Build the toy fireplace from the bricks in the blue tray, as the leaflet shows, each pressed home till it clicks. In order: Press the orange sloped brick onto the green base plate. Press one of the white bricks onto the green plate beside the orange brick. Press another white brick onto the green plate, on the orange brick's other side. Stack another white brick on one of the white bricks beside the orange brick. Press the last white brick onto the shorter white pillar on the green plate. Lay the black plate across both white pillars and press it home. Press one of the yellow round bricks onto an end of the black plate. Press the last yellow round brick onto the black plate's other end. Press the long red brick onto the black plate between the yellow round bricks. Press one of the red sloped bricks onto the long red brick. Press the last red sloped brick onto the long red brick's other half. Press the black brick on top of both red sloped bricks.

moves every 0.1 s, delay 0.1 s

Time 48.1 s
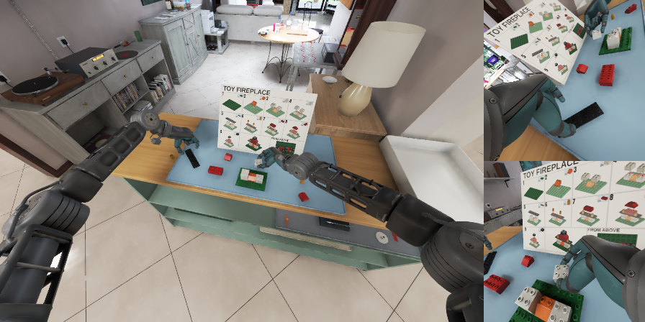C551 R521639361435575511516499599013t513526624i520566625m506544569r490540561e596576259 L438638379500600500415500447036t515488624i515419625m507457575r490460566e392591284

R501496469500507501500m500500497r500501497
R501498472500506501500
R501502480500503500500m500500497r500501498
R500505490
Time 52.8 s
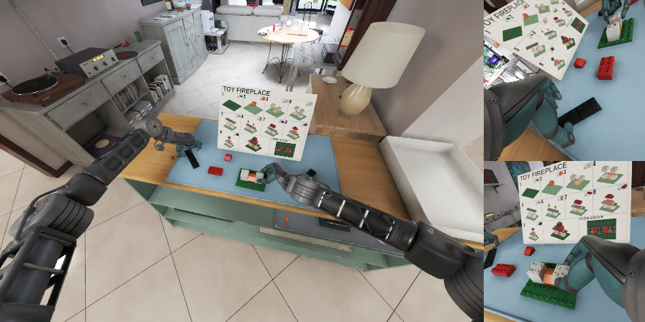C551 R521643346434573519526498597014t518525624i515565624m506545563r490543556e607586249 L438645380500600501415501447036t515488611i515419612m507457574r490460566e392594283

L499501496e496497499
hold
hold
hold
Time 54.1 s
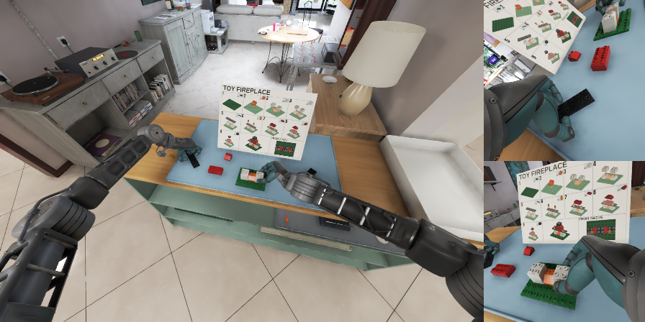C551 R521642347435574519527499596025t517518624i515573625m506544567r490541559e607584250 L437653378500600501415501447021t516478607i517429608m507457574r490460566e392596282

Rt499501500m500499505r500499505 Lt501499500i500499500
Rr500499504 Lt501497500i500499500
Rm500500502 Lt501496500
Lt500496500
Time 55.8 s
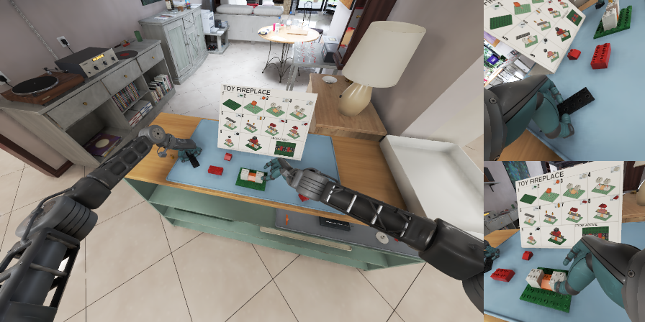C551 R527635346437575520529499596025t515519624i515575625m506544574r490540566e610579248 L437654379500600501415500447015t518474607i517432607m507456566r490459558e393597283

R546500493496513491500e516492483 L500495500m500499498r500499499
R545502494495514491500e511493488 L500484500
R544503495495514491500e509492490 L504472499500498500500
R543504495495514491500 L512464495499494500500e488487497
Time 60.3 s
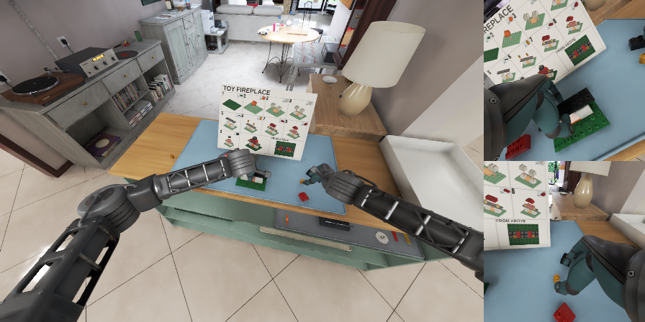C551 R569639341469591528565499576025t515519624i515575625m506544574r490540566e620573237 L510642349503600500476501403016t518474607i517432607m507455563r490458556e418598291

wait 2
L500502500t500493498i501506498
L500500500t500500501i500501500
L500499500t500502500i500498500
L500499500t500505501i500496500
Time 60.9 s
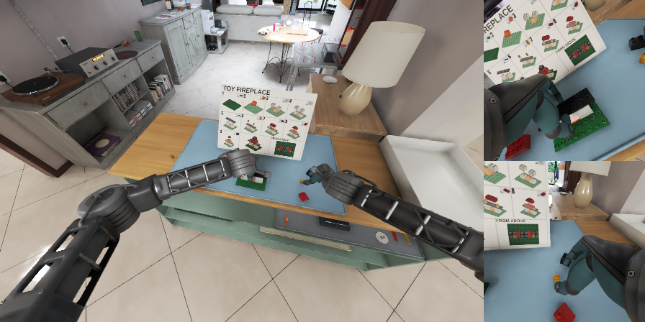C551 R569639341469591528565499576025t515519624i515575625m506544574r490540566e620573237 L510642349503600500476501403016t518475607i517432607m507455563r490458556e418598291

L500494500
L500489498t499502499m500500502r500501501
L498489493m500501506r500501505
L497493488t499500499i499499500m500502507r500502506
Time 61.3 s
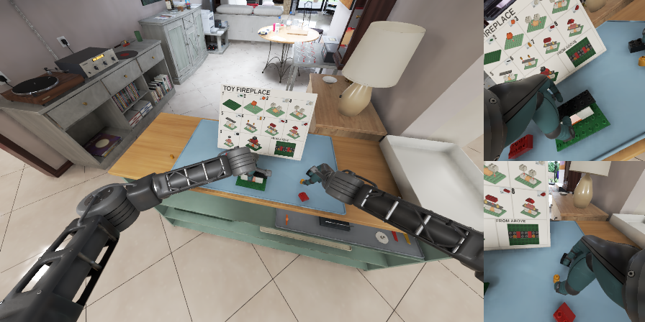C551 R569639341469591528565499576025t515519624i515575625m506544574r490540566e620573237 L510639348503600500476500403022t517479607i517428607m507456564r490458557e418598292

L496498486m500501507r500501506
L497502488m500500505r500501505
L498505493
L499507497m500499502r500500502
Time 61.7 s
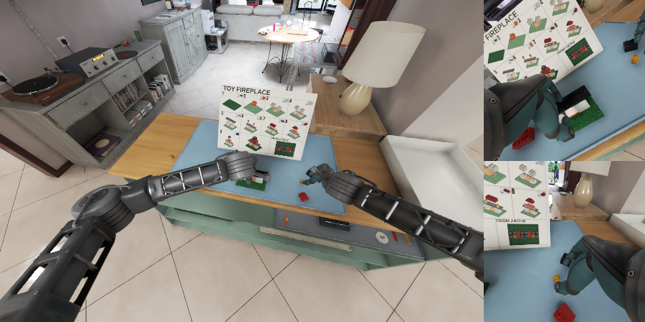C551 R569639341469591528565499576025t515519624i515575625m506544574r490540566e620573237 L509639343503600500476501403022t517479606i517427607m507457573r490460564e415598291

L500509499
L500511499
L499512498
L498515497i500499502e497501499
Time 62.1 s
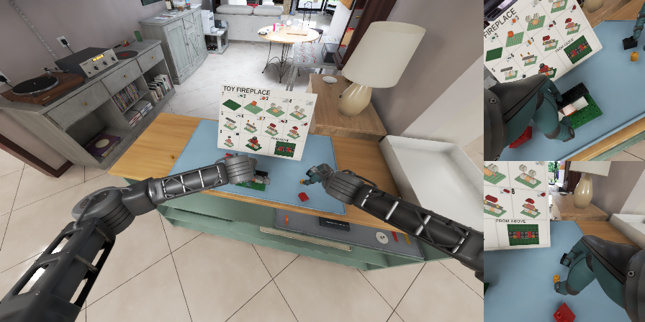C551 R569639341469591528565499576025t515519624i515575625m506544574r490540566e620573237 L509641343504600501476502403021t517479606i517428606m507456574r490460566e414600290

L497519495e497503498
L496521494i499498504
L496524492i499497505
L495527491i499497506
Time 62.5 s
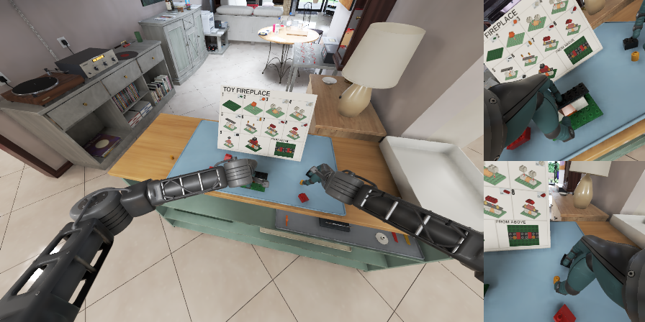C551 R569639342469591528565499576025t515519624i515575625m506544574r490540566e620573237 L509643343505600503476504403021t517479606i517429604m507456574r490460566e413600289

L495527491i498496507
Li498496508
Li498495508
Li498495509
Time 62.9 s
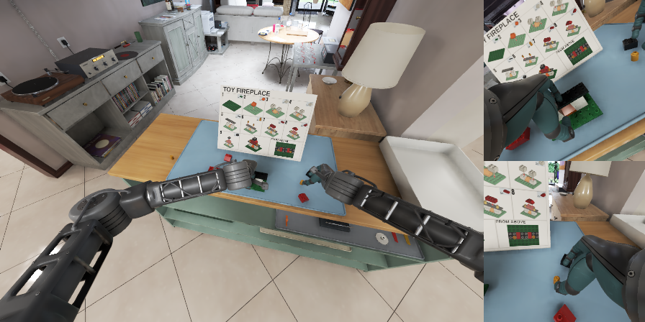C551 R569639342469591528565499576025t515519624i515575625m506544574r490540566e620573237 L509643342506600505476506403021t516479606i517429604m507456574r490460566e412601289

R499502497t500505500i500496500 Li498494509
R498506498 L496520494i498494509
R497511499499501500500 L497514495
R496514499t500504500i500497500 L498509497
R496513500i500497500 L499504498i498493507
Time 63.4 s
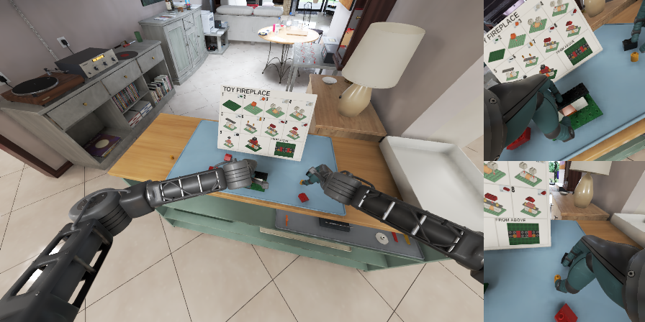C551 R569641342469591528566499576019t515523624i515571625m506544574r490540566e619574238 L509642342505600504476506403021t516479606i517429607m507456574r490460566e413600289

R496511501t500503500i500497500 L499500499
R497509501t500503500i500497500 L499497500i498492504
R498508502t500504500i500497500 L499497501
R499507502i500497500 L500498502i499494500
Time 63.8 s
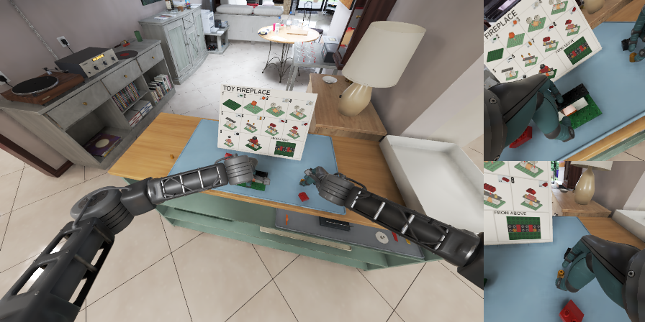C551 R567646343469591527566500575014t515527624i515568625m506544574r490540566e618576240 L509640342504600501476502403022t516479606i516427612m507456574r490460566e414599290

R499505501t500504500i500497500 L500498501i500497499
Rt500503500i500497500 Li500500498
Rt500503500i500496500 Li501504497
Rt499504500i499502500 Li501505496
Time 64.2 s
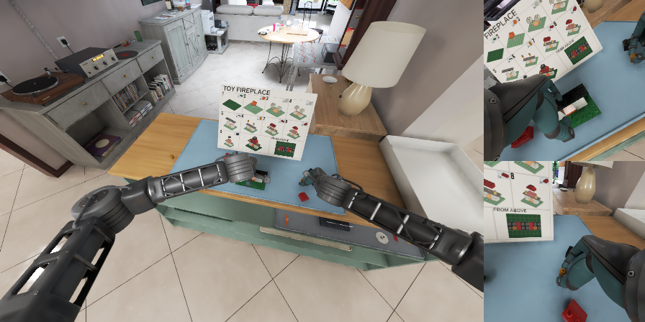C551 R567648343469591527566500575008t516531624i516565625m506544574r490540566e617577240 L509640343503600500476501403025t516479606i515422611m507456574r490460566e415599291

hold
Rt500504500
Rt500504500
Rt500504500
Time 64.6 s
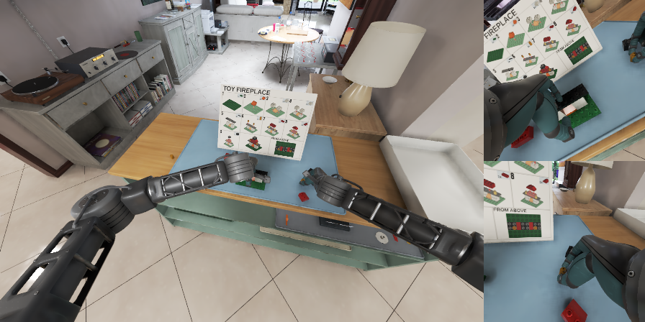C551 R567648343469591527566500575005t515535624i515566625m506544574r490540566e617577240 L509640343503600500476500403023t516479606i516427607m507456574r490460566e415598291

Rt500502500 L500499500
R500500500t500504498i501495499m500500499 L499490500
R500498500t501509496i502489497m500500497r500500497 L496480502
R499490500t501513495i502485496 L483476507500497499500e487488501
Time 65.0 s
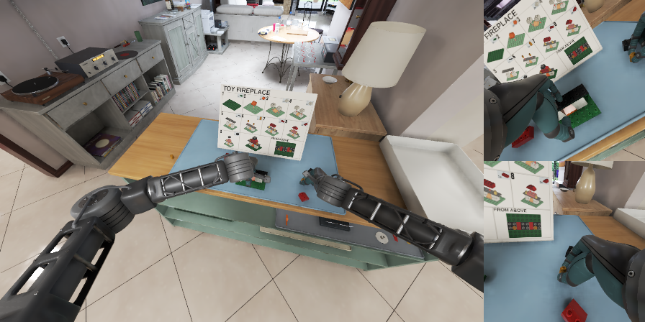C551 R567648343469591527566500575002t515538624i515566625m506544574r490540566e617577241 L509638342503600500476500403023t516479606i516427607m507456574r490460566e414598291

R496482500500499500500i502487496m500500497r500500497 L467480512499493497500e476489497
R483477500500497500500m500500497r500500497 L455488516499489496500e468495491
R469476500500495500500i502489497m500500497r500500497 L450495517499487495500e465498487
R458480500500492500500t502513495m500500497r500500497 L449500517499485494500e465499485
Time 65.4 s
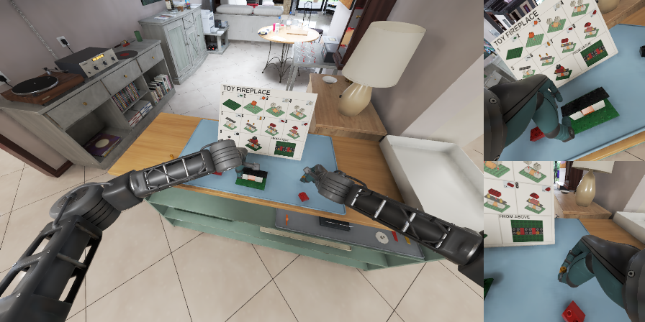C551 R566642343469591527565500576001t515538624i516564625m507544571r490540563e617574241 L500630346506600499483500402023t516479606i516427607m507456574r490460566e406594289

R452485501500490500500m500500497r500501497e484492518 L448500518500484494500e467498484
R449487501500489500500e482493519 L449501518500484494500
R450488500500489500500t502512496m500500497r500501498e481495519 L451500517500484494500
R453489500499491500500e480496518 L452501516501483493500
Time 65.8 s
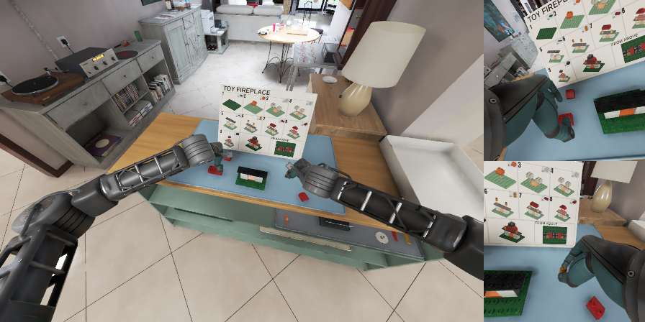C551 R545634343466591523554499584000t515539623i516564625m507544567r490541558e611571247 L477630354515599502507500400023t516479606i516427607m507456574r490460566e392594283

R457491500499492500500m500500497r500501498e480496517 L453501516502483493500
R463494500500494500500e481497515 L453502516502483494500
R470497500500495500500 L453501516502483494500
R481502500 L453501515502483494500
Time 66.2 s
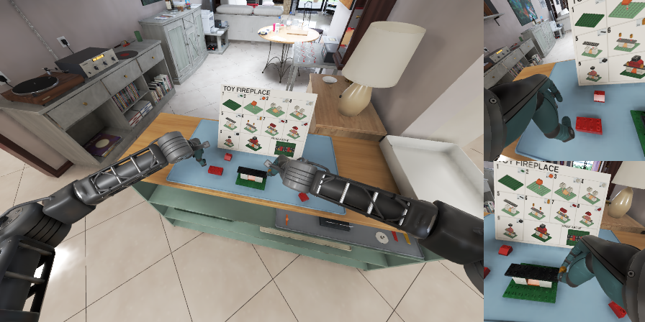C551 R527630343463591518544500590001t516539624i516564625m507544563r490542556e603569254 L457630361524597508531500405023t516479606i516427607m507456574r490460566e382593276

R491505500 L452500515502483494500
R498506500 L451501516503483495500e485495486
R499504500 L451501517503484495500e486493487
L451501517504485495500e488493489
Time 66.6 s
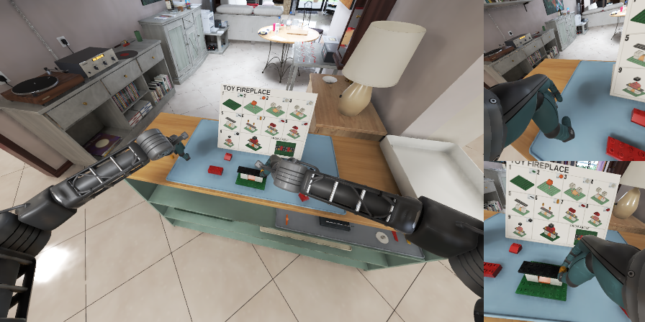C551 R522631343463591517542500591001t516539624i516564625m507544563r490542556e600570257 L437630368529594517553500415023t516479606i516427607m507456574r490460566e375591270

R500501500 L453501516503486496500
L459502514503489497500
L466503512503491498500
R500500500 L477507509502494499500
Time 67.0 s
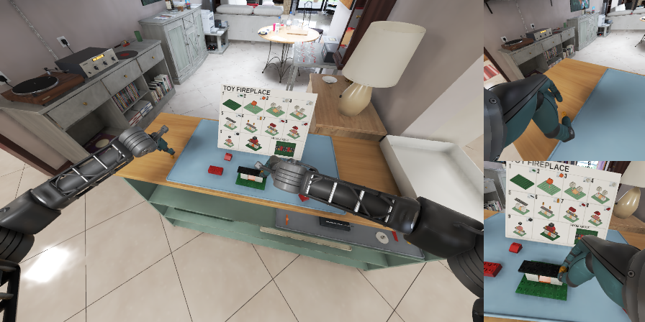C551 R522632343463591517542500591001t516539624i516564625m507544563r490542556e600571257 L418630375530591528568499427022t516479606i516427607m507456574r490460566e371589266

L487509507501496499500
L495506504
L499502502
hold
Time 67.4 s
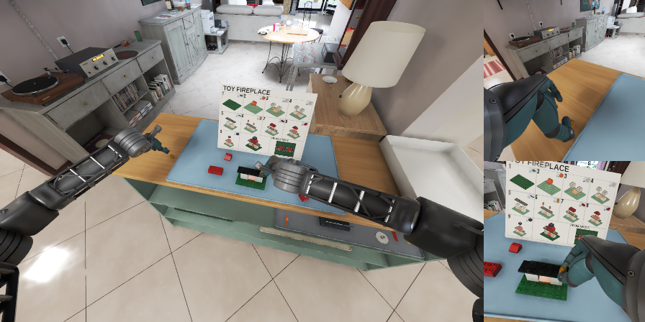C551 R522632343463591517542500591001t516539624i516564625m507544563r490542556e600571257 L411633378530590531573499431022t516479606i516427607m507456574r490460566e371590266

L500500500
hold
Lt500502504i499497506
Lt503510513i498487515
Lt500521517i498475516
Lt499529512i500473509
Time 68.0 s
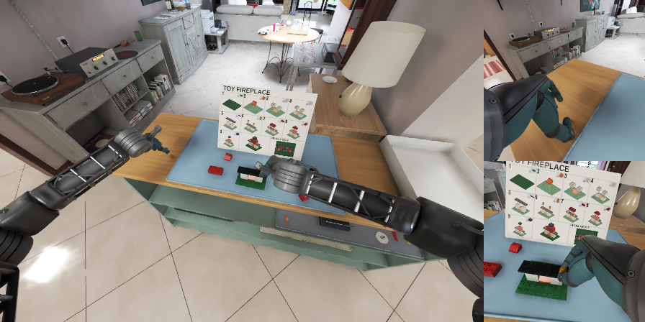C551 R522632343463591517542500591001t516539624i516564625m507544563r490542556e600571257 L411633378530590531573500431028t517482612i515422615m507456574r490460566e371590266

Lt500523504
Lt498511499i501493499
Lt498504499
hold
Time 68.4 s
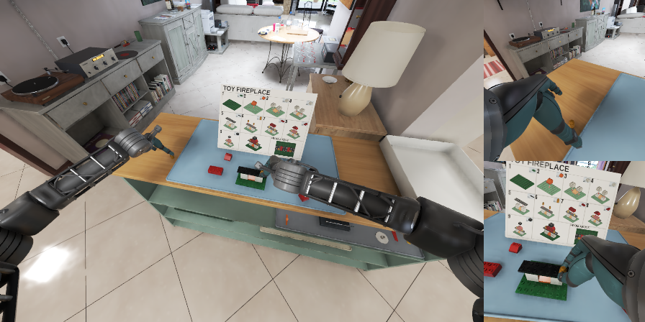C551 R522632343463591517542500591001t516539624i516564625m507544563r490542556e600571257 L411633378530590531573500431069t517510624i515395624m507456574r490460566e371590266

hold
R499502499506501498500 L500501500t500484501i500512502
R498503498511501495500 L500502500500499500500t500489501
R497505498511501494500t503512496i501488496m500501499r500501500 L500503500t500488500i500513501
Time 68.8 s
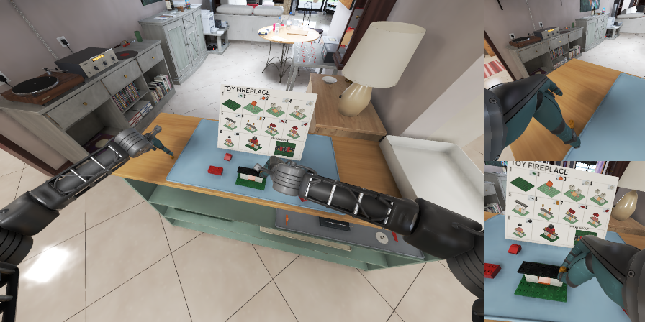C551 R522632343465591522543494590001t516539624i516564625m507544563r490542556e600571257 L411633378530590531573500431060t515503625i515401625m507456574r490460566e371590266

R497504500508501496500 L500505500t500489500i500511500
R499503501505501498500 L500506500t500487500i500511500
R500503501 L500507500t500486500i500511500
R501503501 L500507499t500489500i500511500
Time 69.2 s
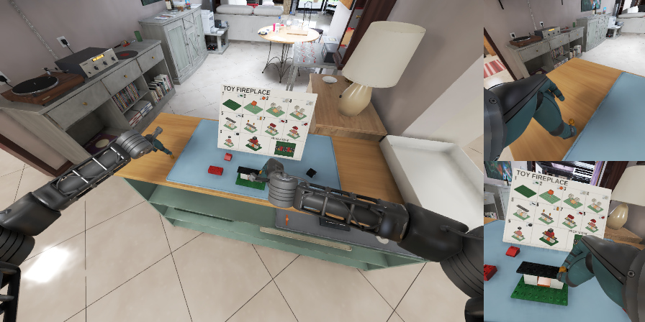C551 R521634343470590532543483589001t517538624i515564624m507545562r490543556e599573257 L411635378530590531573500432038t515489624i515416626m507456574r490460566e371591266

R501502502 L500508499t500499500i500502500
R501501502 L500507500t501494499i501507499m500500498r500500499
L500507500t500498500i500503500m500500501r500500501
R501501501 L500506500t500497500
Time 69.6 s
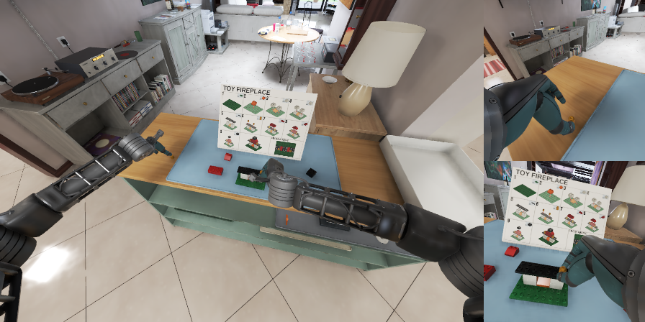C551 R521635344470590532543483589001t518538624i515563624m507545562r490543556e599574257 L411638378530590531573500432026t515481624i516425625m507456573r490460565e371592266

R501501501t500513495i502489497 L500506500t500497500i500505500m500500501r500499500
R501503500 L500504500t500499500i500501500r500499500
R500504500 L500503500t500501500r499500500
R500504499 Lt500501500r500501500
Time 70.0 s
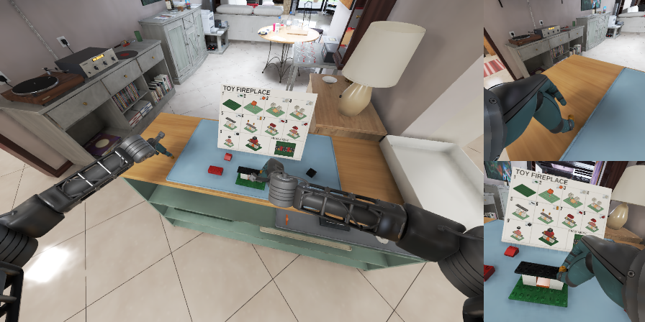C551 R521635344470590532543483589001t518539624i516564625m507545562r490543556e599574257 L411640378530590531573500432022t515479624i515428625m507456574r490459566e371592266

Rt499512496 Lt500501500
hold
Li500499500
R500503499t498508497i501490497
R500501500t499503499i500497499
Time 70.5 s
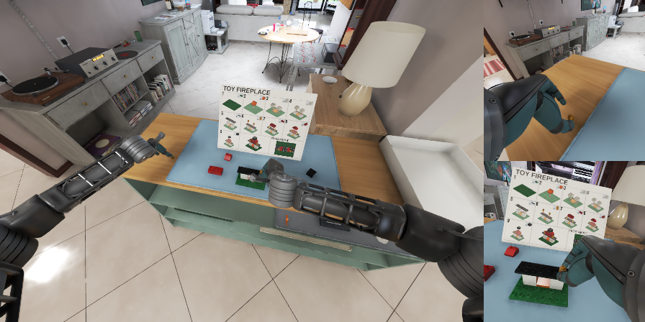C551 R521635344470590532543483589001t518539624i516564625m507545562r490543556e599574257 L411640378530590531573500432024t515480624i515427626m507456574r490460566e372593266

R500500500t500499500i500501500
R500500500t500499500i500502500e499495501
R500499500t500499500e499495501
R500494500 Le499497499
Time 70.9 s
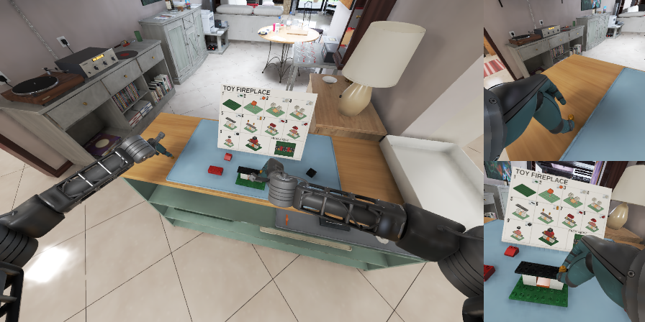C551 R521635344470590532543483589003t518537624i515566625m507545562r490543556e599573257 L411640378530590531573500432024t515480624i515426626m507456574r490460566e371592266

R499489500
R499486498
R498487495
R497492492
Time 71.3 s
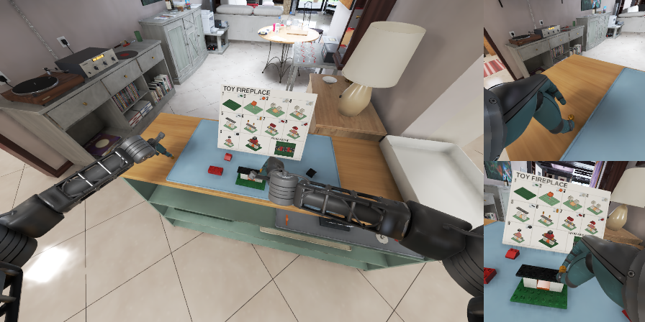C551 R521632344470590532543483589004t518537624i515567625m507545562r490543556e599571257 L411641378529590531573500432024t515480624i515426626m507456574r490460566e371592266

R496500491
R497505494
R499507497
R500508499
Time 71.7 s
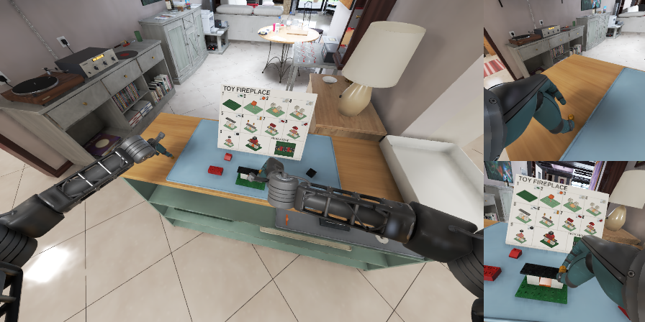C551 R520630341470590532543483589004t518537624i515567625m507545562r490543556e600571257 L411641378530590531573500432024t515480624i515426626m507456574r490460566e371592266

R500509500
R500510499
R501510498
hold
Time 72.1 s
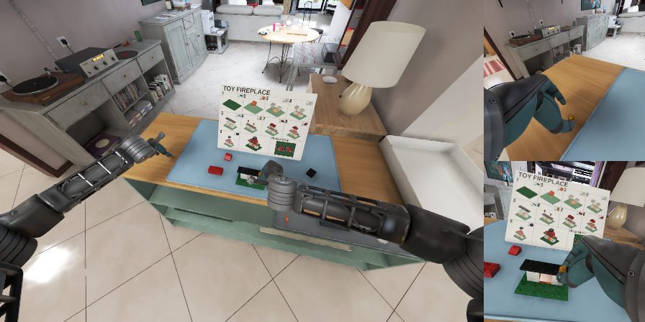C551 R520634341470590532543483589004t518537624i515567625m507545562r490543556e599573257 L411641378530590531573500432024t515480624i515426626m507456574r490460566e371592266

R500502500
hold
hold
hold
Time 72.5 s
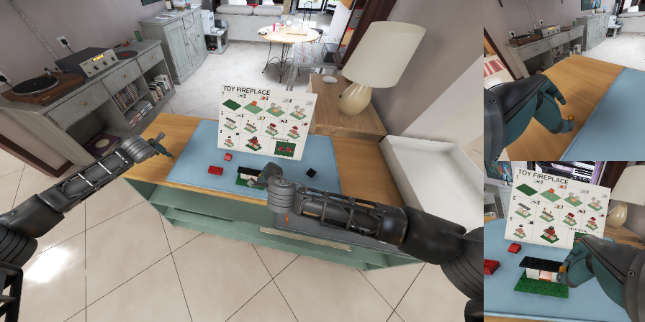C551 R520635340470590532543483589004t518537624i515567625m507545562r490543556e599574257 L411641378530590531573500432024t515480624i515426626m507456574r490460566e371592266

Rt497501501i500499501m500499508r500497508
Rt497502501i500497501m500499512r500497510
Rt498503500
Rt499505500i500494500
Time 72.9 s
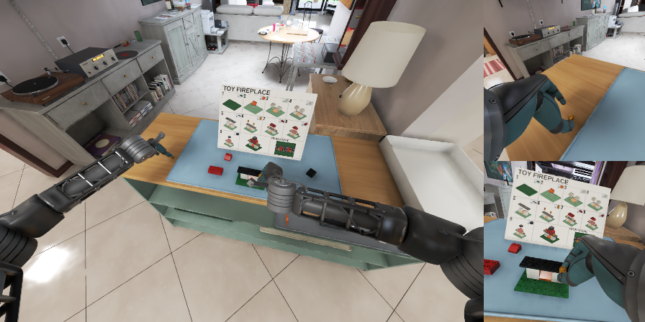C551 R520635340470590532543483589002t515537625i515566626m507543571r490540564e599574257 L411641378530590531573500432024t515480624i515426626m507456574r490460566e371592266

Rt501506498i501494498
Rt501511496i501489497m500500497r500500498
Rt502516493i503485494r500500497
R501497501501499501500
